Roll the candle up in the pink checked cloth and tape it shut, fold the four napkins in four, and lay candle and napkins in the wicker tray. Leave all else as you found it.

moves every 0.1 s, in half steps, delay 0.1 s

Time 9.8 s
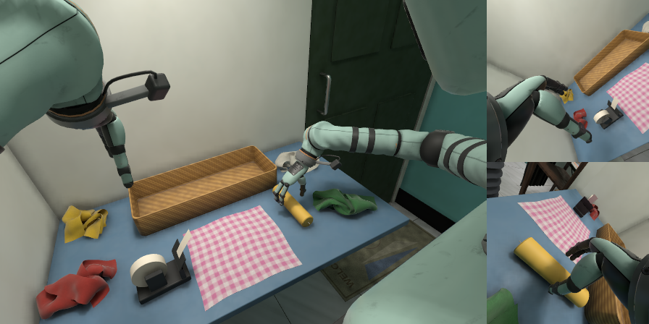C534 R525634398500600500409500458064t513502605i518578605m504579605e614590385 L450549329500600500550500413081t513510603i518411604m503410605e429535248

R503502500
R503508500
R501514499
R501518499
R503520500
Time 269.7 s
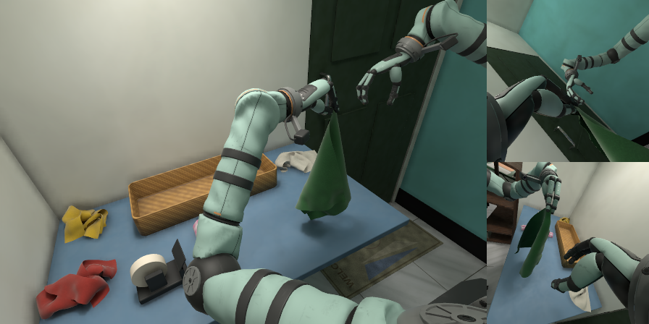C534 R579564405489595471402494519044t513511605i518568606m503568605e666555386 L543556382560569541443573461000t512465605i519460605m505462605e480590306

R521532507483516503500 L493488498487488518500
R518534507483516503500 L493488498486488517500
R517534506484518504500 L494488500486488517500
R513534504484518504500 L494490500487488515500
R511532503484518504500 L496490499487488515500
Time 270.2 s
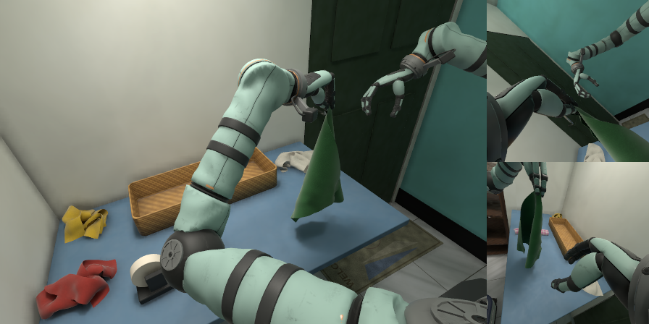C534 R584574407480589459407495536044t513511605i518568606m503568605e674561384 L541554382543583537438556446000t512465605i519460605m505462605e475575306

R506532500486520505500 L497490500487488515500
R503532497487520507500e516528490 L499490501488486514500
R503532497489518505500e516526490 L496492501487486513500
R503530497489518505500e516522490 L497492500487488513500
R503532497487520507500 L497492500489488511500
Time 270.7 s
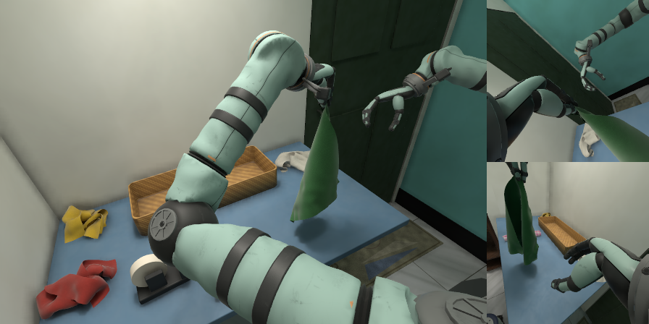C534 R585583408467581452415497553044t513511605i518568606m503568605e681567380 L539553383527592530439540432000t512465605i519460605m505462605e475562307

R504532496487520507500 L497492503487486510500
R504532496487520507500 L499494501487486510500
R503532494489520508500 L499494501489486508500
R503532494491518508500 L499494501489488508500
R503530494491518508500 L499494501490488507500
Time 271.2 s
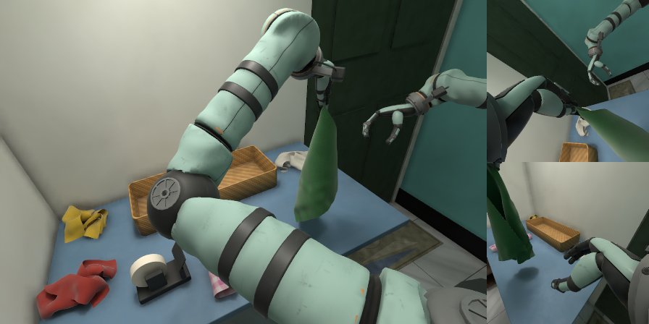C534 R585593407452572450427499568044t513511605i518568606m503568605e687572376 L538552384515597521445525420000t512465605i519460605m505462605e477553309

R503524494491514506500 L497496500494490506500
R501516496494510503500 L499496499496494504500
R499508496499506501500 L500496497497496503500
hold
hold
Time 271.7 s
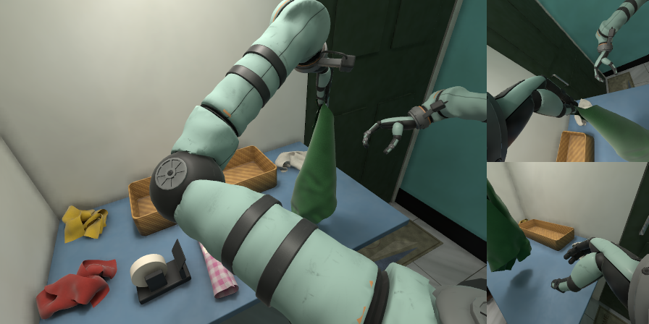C534 R586599407443567452436500576044t513511605i518568606m503568605e690575374 L538552385509598515451517415000t512465605i519460605m505462605e479548311

hold
hold
hold
hold
hold
